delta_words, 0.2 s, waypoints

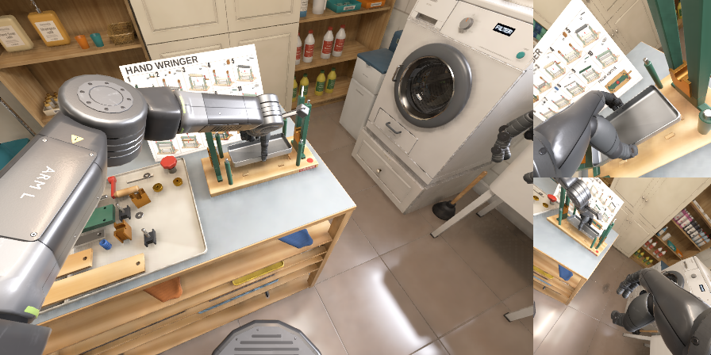R 394 278 255, 0 100 0, -34 0 94, 32, tips 15 23 124, 23 70 125, 6 71 126, -10 40 66, -22 39 60. L -24 516 546, -1 100 -1, 33 -1 -94, 75, tips 15 -2 124, 24 -92 125, 6 -92 125, -10 -42 56, -22 -42 51. Base. Head 0 50. Camera 1439, 0 77 64, 100 0 0

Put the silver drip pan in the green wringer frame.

R right 0 tipaway 0 open 1t500500500m500500500r500500499l500500500 L left 1 down 25 tipaway 0 close 15t501479500i499510500m500510499r500500500l500500500 B500500500
